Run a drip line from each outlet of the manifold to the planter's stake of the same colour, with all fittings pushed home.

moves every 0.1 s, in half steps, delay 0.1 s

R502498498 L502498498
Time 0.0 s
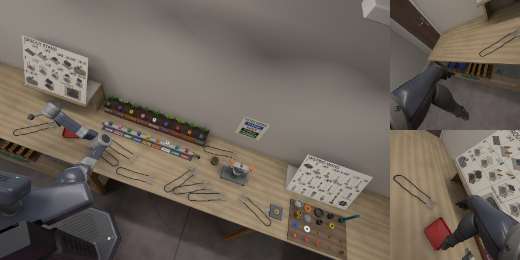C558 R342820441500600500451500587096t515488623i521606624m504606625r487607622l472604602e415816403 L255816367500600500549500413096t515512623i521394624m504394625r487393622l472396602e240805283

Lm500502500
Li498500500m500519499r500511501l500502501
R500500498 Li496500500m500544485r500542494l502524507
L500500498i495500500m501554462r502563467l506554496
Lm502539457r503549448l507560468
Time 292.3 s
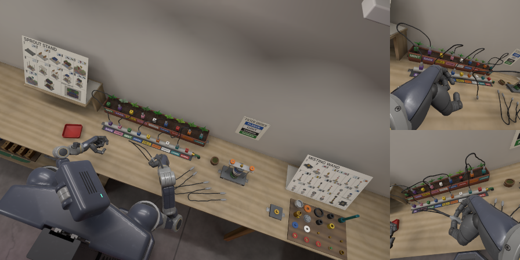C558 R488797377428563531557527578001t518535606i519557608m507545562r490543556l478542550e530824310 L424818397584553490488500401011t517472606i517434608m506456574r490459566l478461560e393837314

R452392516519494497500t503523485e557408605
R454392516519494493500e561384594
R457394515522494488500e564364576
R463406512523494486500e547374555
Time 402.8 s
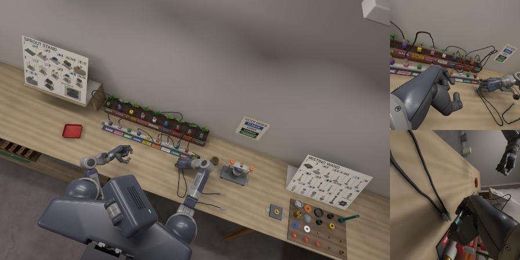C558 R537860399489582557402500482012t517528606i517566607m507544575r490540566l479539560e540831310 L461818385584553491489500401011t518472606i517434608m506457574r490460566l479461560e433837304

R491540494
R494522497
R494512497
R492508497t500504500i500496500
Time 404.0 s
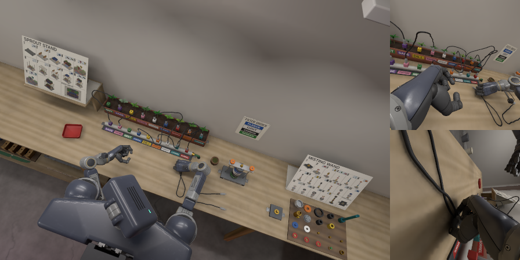C558 R534870398489581557402501481000t519538603i519557605m507544570r491540563l479539556e539832307 L460819385584553491489500401011t518472606i517434608m506457574r490460566l479461560e433837304

Rt500508497i501492497m500500497r500500497l500500498
Rt500510495i502490495m500500497l500500498
Rt500512494i502487494m500500497r499500497l500500498
R502498500t501516490i503483490m500501498r499501498l500501498
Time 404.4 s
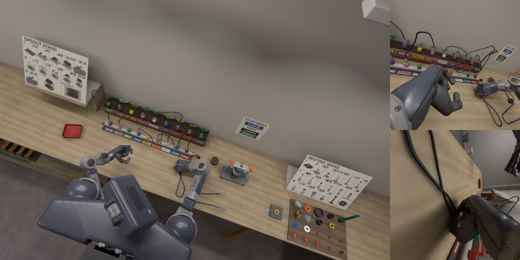C558 R534870398489581557402501481000t519540604i519556606m507544564r491540559l479539553e539832307 L460818385584553491489500401011t518472606i517434608m506457574r490460566l479461560e433837304

R504492499t502519488i504481488
R507480497t501520486i503480486r500501499l500501499
R507456495500500502500t501518488i503482488r500501499l500501499
R500436486499504504500t501515491i503485491m500500499r500501498
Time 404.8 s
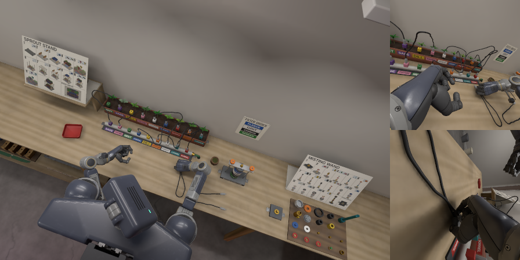C558 R535867398489582557402500481000t519541605i519556607m507545563r490541557l479541552e539832308 L461819385584553491489500401011t518472606i517434608m506457574r490460566l479461560e433837304

R487426471496512511500t500511494i502489494l500501499
R473430459493520519500t500510495r500501499
R466444449487528526500t500513493i502486492r500502500
R463458445482534531500t500515490i501484489
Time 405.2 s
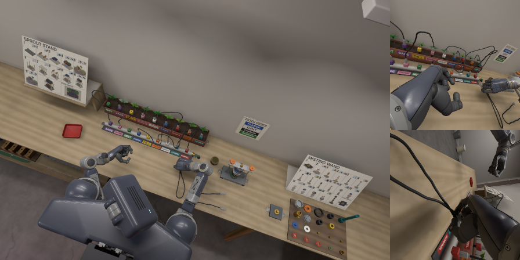C558 R533853393488582556401492490000t520540606i521556608m507545562r490542556l478542550e537833304 L460818385584553491489500401011t518472606i517434608m506457574r490460566l479461560e433837304

R461468442478536531500t501518488i503482487m500500501
R459476442474536530500t502520485i504480485
R459480442470534531500t503522483i505478483
R461484442468532531500
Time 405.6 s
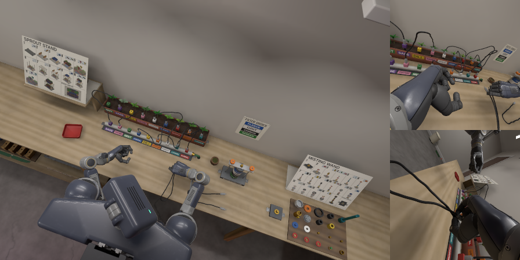C558 R523845378481588544408468523000t519541606i519555608m507545562r490543556l478542550e530837287 L460818385584553491489500401011t518472606i517434608m506457574r490460566l479461560e433837304

R465488445466530531500
R465488447466530533500t503522484
R466490449465530535500t502519487i504482487m500500499
R468492450464528534500t502517489i504484489
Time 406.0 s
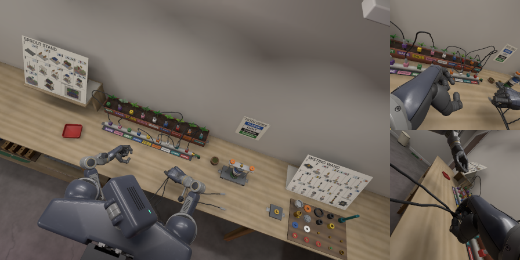C558 R515843367470591529424459550000t519540606i519555608m507545563r490543556l478542550e528837278 L460818385584553491489500401011t518472606i517434608m506457574r490460566l479461560e433837304

R470492454463526536500
R473492457465526538500m500500501
R477492459465526538500
R476494461464526540500
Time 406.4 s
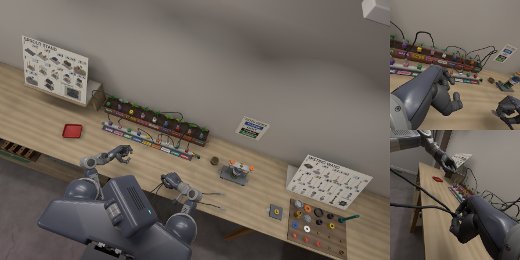C558 R508841357449585513449458575000t519540606i519555608m507545562r490543556l478542550e525836265 L460818385584553491489500401011t518472606i517434608m506457574r490460566l479461560e433837304

R478494464464526542500
R480492466464526542500
R481492468466526543500
R483492469466526543500e481474444
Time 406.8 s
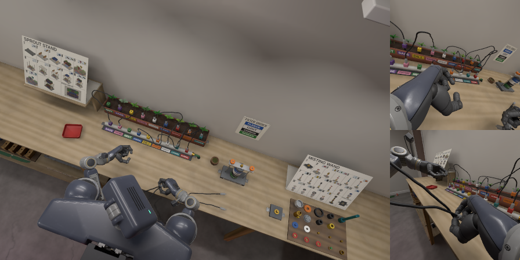C558 R502839349427568505478470593000t519540606i519555608m507545563r490543556l478542550e520832254 L460818385584553491489500401011t518472606i517434608m506457574r490460566l479461560e433837304

R485492471468526545500
R483484471470524541500
R479466468476520532500
R479446472484514524500
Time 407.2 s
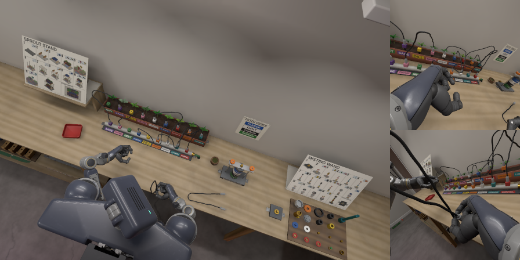C558 R497834342408539508506493600000t519540606i519555608m507545563r490543556l478542550e513823239 L461818385584553491489500401011t518472606i517434608m506457574r490460566l479461560e433837304

R486426487492508513500t501512492i503488492m500500499
R495412503497502506500t501512493
R506408521t501514491i503486491
R518410536t502516489i504484489m500500501
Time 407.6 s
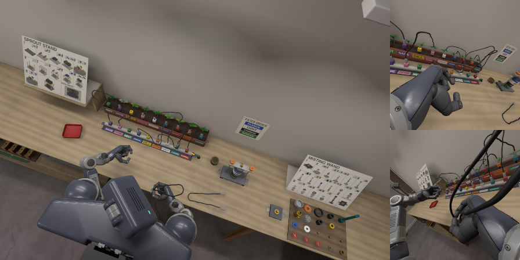C558 R495817340406531511512500599000t519540606i519555608m507545562r490543556l478542550e514825241 L460818385584553491489500401011t518472606i517434608m506457574r490460566l479461560e433837304

R525410543t502519487i504482487
R526410547t503521485i505480485
R527410552t503523483i505478483
R529410552
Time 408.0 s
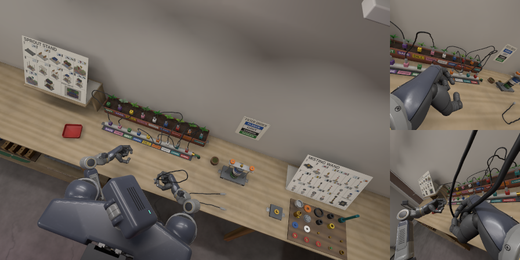C558 R500797350406531511511499599000t519541606i519555608m507545563r490543556l478542550e525837272 L460818385584553491489500401011t518472606i517434608m506457574r490460566l479461560e433837304

R531410552
R529410552t502519487i504481487m500500499
R526408547t501515491i503485490m500500498r499501498l500501499
R523408543t500511493i502488493
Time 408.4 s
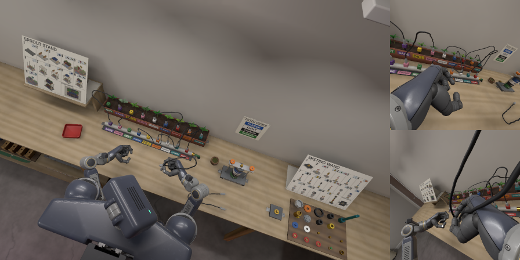C558 R506780361406531511511500599000t519541606i519555608m507545563r490543556l478542550e536835299 L461819385584553491489500401011t518472606i517434608m506457574r490460566l479461560e433837304

R518406534r500500499
R514412525m500500501r500499501l501499501
R506434513
R501458504e527468529
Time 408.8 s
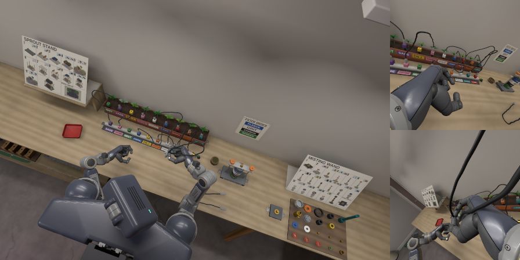C558 R510760369406531511511500599000t520540607i521555609m507545561r490543555l478542550e546821324 L461819385584553491489500401011t518472606i517434608m506457574r490460566l479461560e433837304

Ri500488492e519486507
R500494498
hold
hold
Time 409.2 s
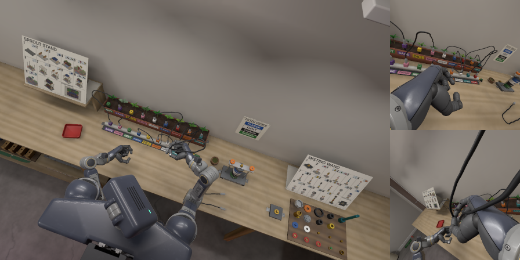C558 R511755370406531511511500599000t519540607i520555609m507545562r490543556l478542550e550817328 L461818385584553491489500401011t518472606i517434608m506457574r490460566l479461560e433837304

R498502498 L500498498
R498510498 L507490495500498500500
R501520496 L518480491500496502500
R501536496 L533468486501494504500
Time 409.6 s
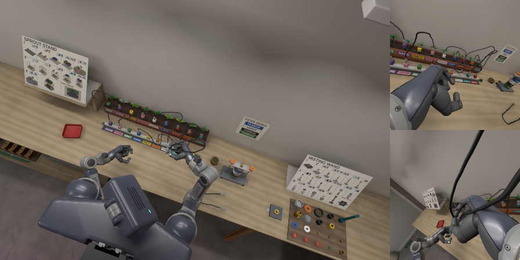C558 R510756370406531511511500599000t519540607i520555609m507545562r490543556l478542550e550818328 L461818385584553491489500401011t518472606i517434608m506457574r490460566l479461560e433837304

R500552498 L546456482501492506500
R500560498 L552448479499492506500
R498564498 L554446479499492506500
R498564498 L556446479501490506500
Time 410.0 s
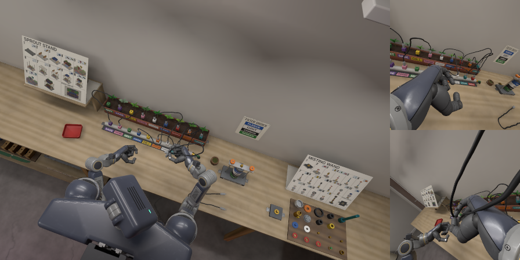C558 R511768370406531511511499599000t519540607i520555609m507545562r490543556l478542550e544828314 L472808381582557496495499400011t518472606i517434608m506457574r490460566l479461560e428838307

R498564498 L557446478501490506500
R500564498 L555446477499492506500
R500564498 L554446479499492506500
R500564498 L556446479499490506500
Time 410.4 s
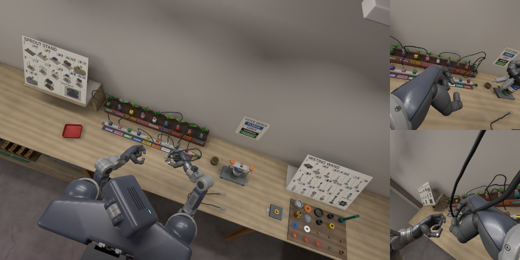C558 R511781370406531511511499599000t519540607i520555609m507545562r490543556l478542550e539834303 L483797377579561501501500400011t518472606i517434608m506457574r490460566l479461560e418836323

R500564498 L556446479499490504500
R500564498 L558454480499492504500e553420635
R500562498 L560466482499492504500e566430597
R500552498 L559486486e558458549
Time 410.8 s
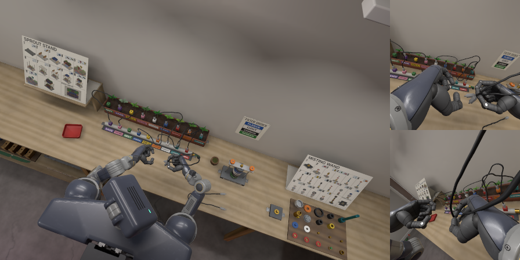C558 R511796370406531511511500599000t519540607i520555609m507545562r490543556l478542550e533837290 L495787374576565506508500400011t518472606i517434608m506457574r490460566l479461560e422821358

R499540496 L561506488e542486516
R498522498 L558520492500500500500e529500499
R498508500 L552522495
L540518495
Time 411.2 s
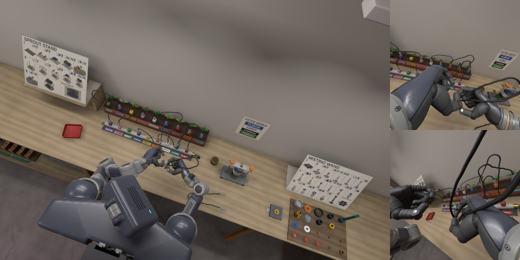C558 R511805370406531511511499599000t519540607i520555609m507545562r490543556l478542550e530838282 L510788372575566508511500401011t518472606i517434608m506457574r490460566l479461560e434816364

L525512494
L511504496
L502500498
hold
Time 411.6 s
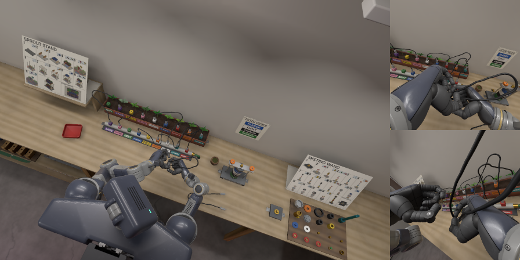C558 R511805370406531511511500599000t519540607i520555609m507545562r490543556l478542550e530838282 L515790371575566508511500401011t518472606i517434608m506457574r490460566l479461560e435816363

hold
L508508499
L519516497
L519518497
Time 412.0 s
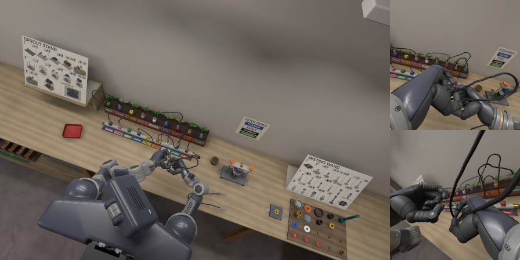C558 R511805370406531511511500599000t519540607i520555609m507545562r490543556l478542550e530838282 L516791371575566508511500401011t518472606i517434608m506457574r490460566l479461560e435816363

L514514498
L509508497
hold
L498498498
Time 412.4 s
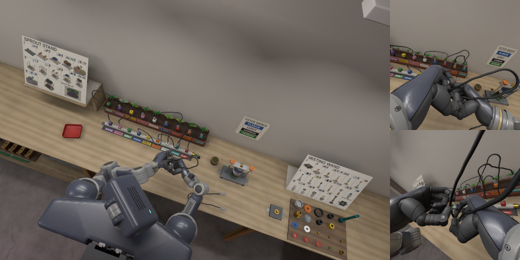C558 R511805370406531511511500599000t519540607i520555609m507545562r490543556l478542550e530838282 L519794371575566508511500401011t518472606i517434608m506457574r490460566l479461560e436818361

Lt500496501i501505500
hold
Lt500496500i501505500
Li500505500
Li500505500
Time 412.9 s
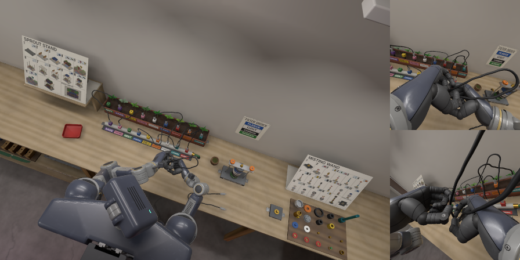C558 R511805370406531511511500599000t519540607i520555609m507545562r490543556l478542550e530838282 L519794371575566508511500401004t518467606i518439608m506457574r490460566l479461560e436818361

Lt500498500i501505500
Lt500497500i501505500
Lt500497500i501505499
Lt500497500i500505499
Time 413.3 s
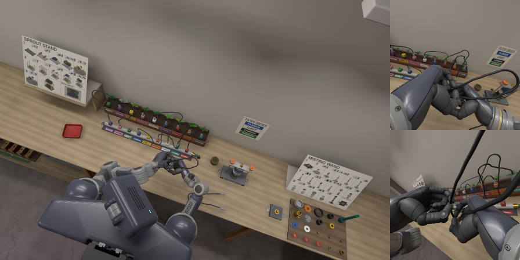C558 R511805370406531511511500599000t519540607i520555609m507545562r490543556l478542550e530838282 L519794371575566508511500401000t518465606i519446608m507457574r490460566l479461560e436818361

Lt500497500i500505499
Lt500496500i501505499
Lt500498499i501503498
Lt501493496i502508495m500500498r500499498l500500498
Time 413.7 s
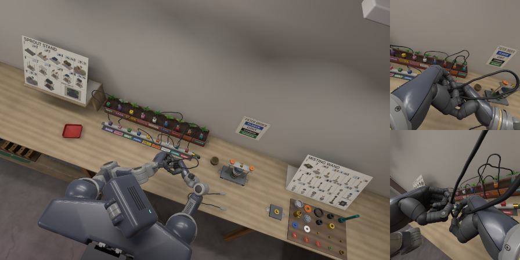C558 R511805370406531511511500599000t519540607i520555609m507545562r490543556l478542550e530838282 L519794371575566508511500401000t518464608i519447610m507457574r490460566l479461560e436818361

Lt501489493i502512492m500500497r500500497l501500497
Lt501488493i502513491m500500497r500500497
Lm500500497r500500497l501499497
Li502512492m500500497r500500497
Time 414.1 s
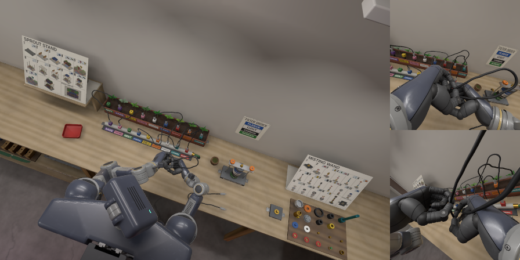C558 R511805370406531511511500599000t519540607i520555609m507545562r490543556l478542550e530838282 L519794371575566508511500401000t518463606i519448609m507456571r490460563l479461557e436818361

Lm500500497r500500497l500500498
Lm500500497r500500497l500500498
Lm500500497l500500498
Lm500500497r500499497l500499498
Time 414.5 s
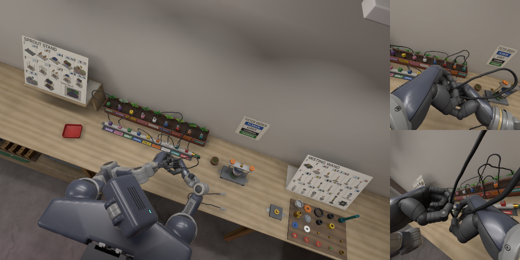C558 R511805370406531511511500599000t519540607i520555609m507545562r490543556l478542550e530838282 L519794371575566508511500401000t518463606i519448609m507456567r491460559l479460554e436818361

Lm500500497l500499498
Lm500499498
Lr499499499l500499499
Lm500499499
Lr499498499
hold
Rt500511493
Rt499504497i500496496m500499503r500499502l500499501
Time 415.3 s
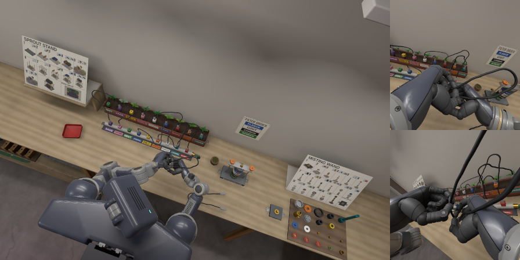C558 R511805370406531511511500599000t519540607i520555609m507545562r490543556l478542550e530838282 L519794371575566508511500401000t518463606i519448609m507455563r490457556l478458551e436818361

Rt498490500i498510498m500499506r500498506l501499503
Rt496479501i496520499m499499509r500499506l501498507
Rt497479500i497520500r500499504l500499505
Rt498486500i498511500m500500506r500500502
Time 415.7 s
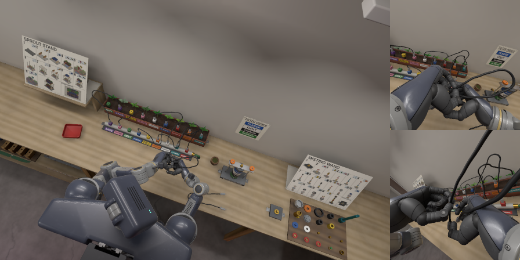C558 R511805370406531511511500599021t516522607i517573608m506544571r490541562l479539556e530838282 L519794371575566508511500401000t518463606i519448608m507455563r490457556l478458551e436818361

Rt500495500r500500502l500500502
Rr500500502
Rr500500502l501500502
Rr500500502
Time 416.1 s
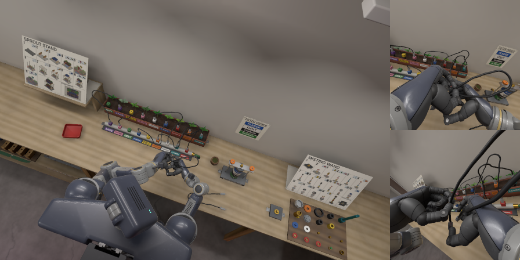C558 R511805370406531511511500599028t516518607i516576607m506544574r490541564l478539558e530838282 L519794371575566508511500401000t518463606i519448608m507455563r490457556l478458551e436818361

R500500498
R503502496r500499501
R507502495 L498498498
R509504495500502500500 L498492500
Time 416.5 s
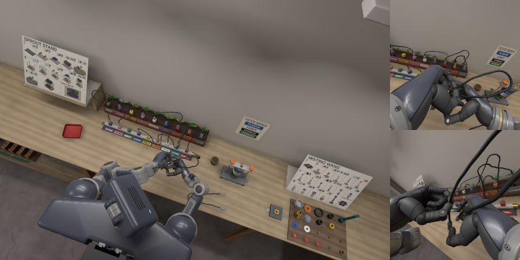C558 R512806370406531511511500599028t516518607i516576607m506544574r490540566l479539559e530838282 L519794371575566508511500401000t518463606i519448608m507455563r490457556l478458551e436818361

R511506494500502498500 L496482499
R518508491498504498500 L491474503501502496500
R524512488499506496500 L487466506501504492500e490490512
R528514489499506496500 L480464511502504486500e475496506
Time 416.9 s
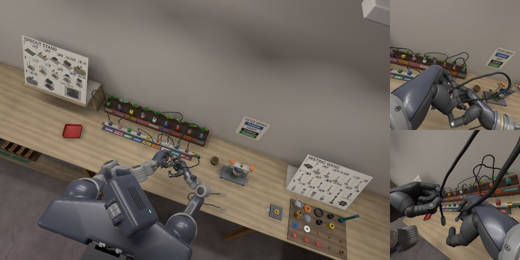C558 R515807369406532513514500599028t516518607i516576607m506544574r490540566l479539559e529838281 L518790372576564507510500400000t518463606i519448608m507455563r490457556l478458551e437816363

R533516487499506496500 L476466512501506482500e467510490
R533516487499506496500 L474468512502508480500
R533516487499506496500 L472468511502508480500
R533516487499506494500 L467468513502506480500
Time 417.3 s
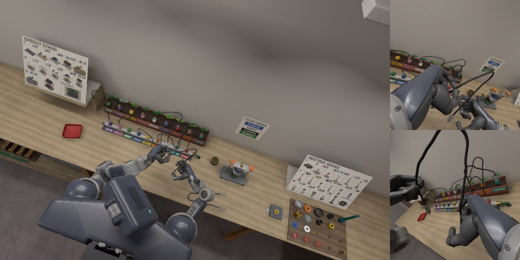C558 R522811367408535518519500598028t516518607i516576607m506544574r490540566l479539559e528838279 L514782375584553504505500400000t518463606i519448608m507455563r490457556l478458551e430818362

R531514487499508494500t501505499i501496500 L465468512502506478500
R528510489497510493500i501495500 L466466510502506478500
R526508490497510493500 L466464506502504480500
R526506490497510491500t500502500i500497500 L466464506501504482500
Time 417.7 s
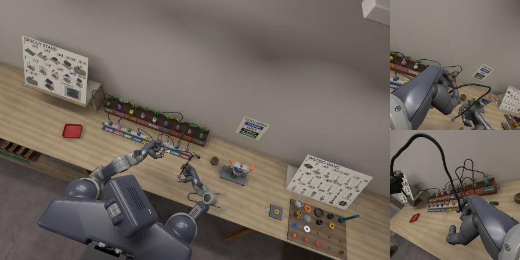C558 R529814365411540523525501597022t517522606i517572607m506544574r490540566l479539559e527838278 L506774378592539500500500400000t518463606i519448608m507455563r490457556l478458551e423823355

R526506490497512491500 L467464504501504482500
R526504490497512491500t500501500 L467464502499502482500
R526504490497512491500t500500499i501496499 L467462500499502482500e481504491
R526506492497512491500t500505498i501491497m500500498r500500498l500500498 L469462501501502482500e481502493
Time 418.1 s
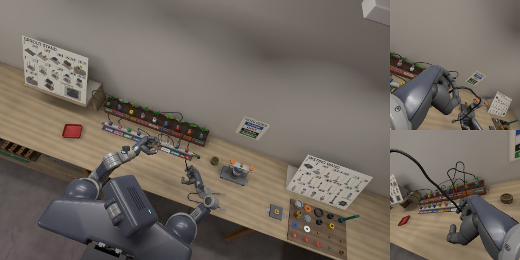C558 R536816363417547530535501594019t517523606i517570608m506544574r490540566l479539559e526838277 L499765379597525498498501400000t518463606i519448608m507455563r490457556l478458551e418825352

R526506492499512492500t500502500i500498499m499500500r500500499l500499500 L471462501501502482500
R524504492499510494500t500499501i499503501m500500501r500500501 L473462501499500484500
R522504492497510493500i499505501m500500502l500500501 L473466501499500484500
R517506493497508495500i499504501m500500502r500500501 L480472500500500488500
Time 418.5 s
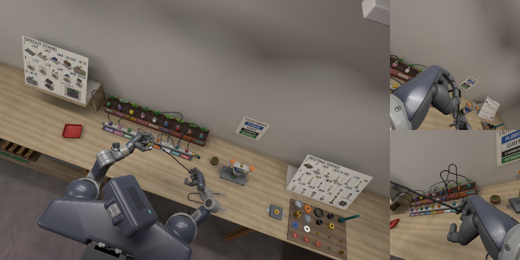C558 R541817362422551536541500591017t517525606i517569608m506543574r490540566l479539559e525838277 L494757379599514497497501400000t518463606i519449608m507455563r490457556l478458551e416825351

R513504494498506498500 L486480502499500492500t501488493
R507502497 L492490501
hold
Ri500499499m500500499
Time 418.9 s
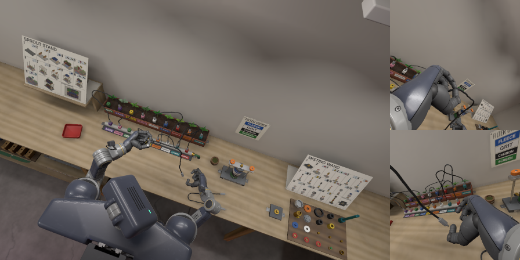C558 R543818361424553538545500589019t517524606i517572608m506543575r490540566l478539559e525837276 L491754380600509497497500400000t518463606i520449608m507455563r490457556l478458551e415824351

Lt501489494
hold
Ri500499500
hold
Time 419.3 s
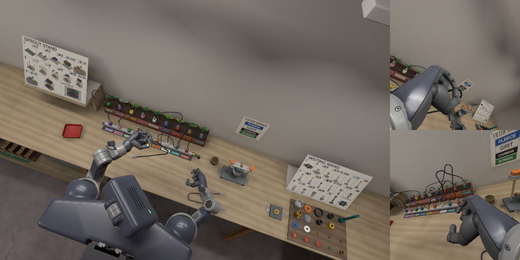C558 R543818361424553538545500589019t517523606i517571607m506543574r490540566l478539559e525837276 L491754380600509497497500400000t518463606i520449608m507455563r490457556l478458551e415825351

hold
hold
hold
hold
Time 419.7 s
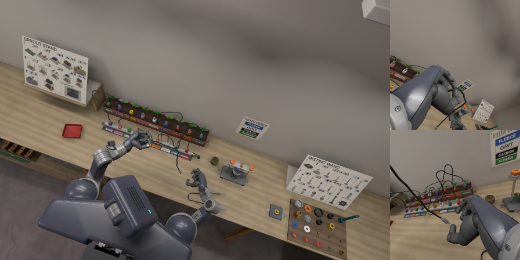C558 R543818361424553538545500589019t517523606i517570608m506543574r490540566l478539559e525837276 L491754380600509497497500400000t518463606i520449608m507455563r490457556l478458551e415825351

hold
hold
hold
hold
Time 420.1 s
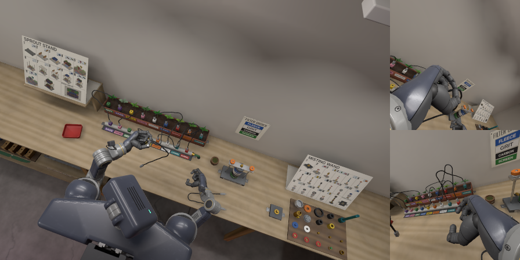C558 R543818361424553538545500589019t517523606i517570608m506543574r490540566l478539559e525837276 L491754380600509497497500400000t518463606i520449608m507455563r490457556l478458551e415825351

hold
hold
hold
hold
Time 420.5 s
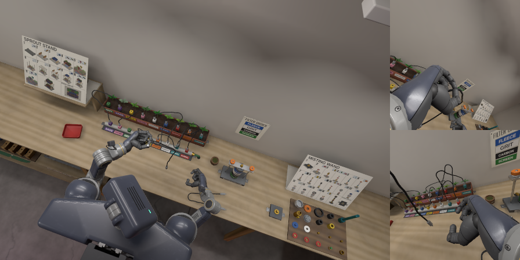C558 R543818361424553538545500589019t517523606i517570608m506543574r490540566l478539559e525837276 L491754380600509497497500400000t518463606i520449608m507455563r490457556l478458551e415825351

hold
hold
hold
hold
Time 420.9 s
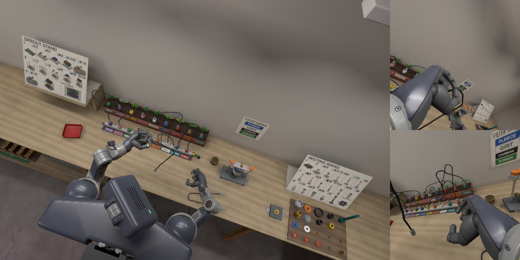C558 R543818361424553538545500589019t517523606i517570608m506543574r490540566l478539559e525837276 L491754380600509497497500400000t518463606i520449608m507455563r490457556l478458551e415825351

hold
hold
hold
hold
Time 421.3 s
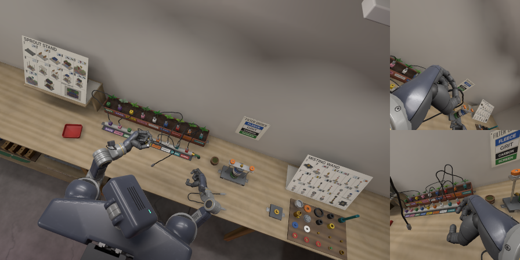C558 R543818361424553538545500589019t517523606i517570608m506543574r490540566l478539559e525837276 L491754380600509497497500400000t518463606i520449608m507455563r490457556l478458551e415825351

hold
hold
hold
hold
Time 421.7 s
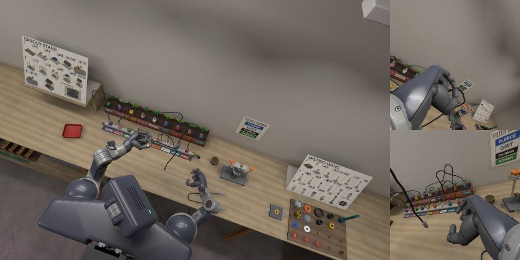C558 R543818361424553538545500589019t517523606i517570608m506543574r490540566l478539559e525837276 L491754380600509497497500400000t518463606i520449608m507455563r490457556l478458551e415825351

hold
hold
hold
hold
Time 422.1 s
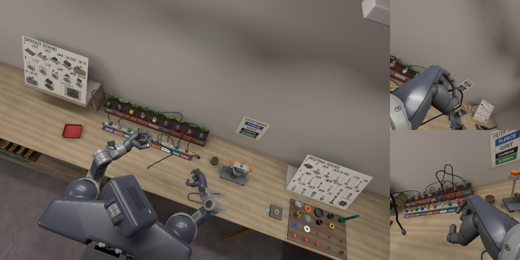C558 R543818361424553538545500589019t517523606i517570608m506543574r490540566l478539559e525837276 L491754380600509497497500400000t518463606i520449608m507455563r490457556l478458551e415825351

hold
hold
hold
hold
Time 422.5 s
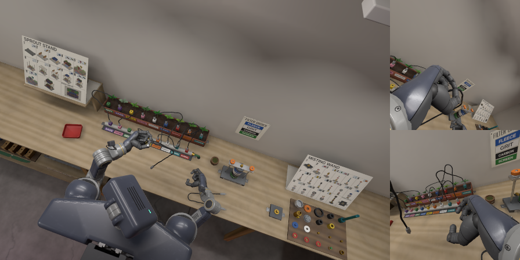C558 R543818361424553538545500589019t517523606i517570608m506543574r490540566l478539559e525837276 L491754380600509497497500400000t518463606i520449608m507455563r490457556l478458551e415825351

hold
hold
hold
hold
